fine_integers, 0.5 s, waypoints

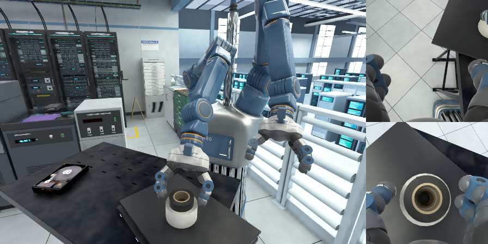R 669 74 101, 65 11 -75, 27 -96 9, 78, tips 0 -51 116, 15 48 117, -15 50 118. L 515 267 165, 71 2 -71, 2 -100 0, 104, tips 0 64 116, 15 -63 117, -15 -62 117. Camera 998 250 404, -84 -44 -31, -46 89 -1
66914,7392,10077,-28943,-4456,-11025,7756,0,-5088,11607,1509,4844,11732,-1475,5013,11779,51463,26709,16549,-28938,-343,-12019,10403,0,6433,11568,1508,-6259,11712,-1533,-6202,11743

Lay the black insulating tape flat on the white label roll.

63400,6819,17640,-28945,-4458,-11030,9942,0,-6188,11607,1509,6044,11732,-1475,6013,11779,51428,26704,16571,-28937,-342,-12025,10363,0,6435,11563,1499,-6251,11720,-1523,-6217,11742
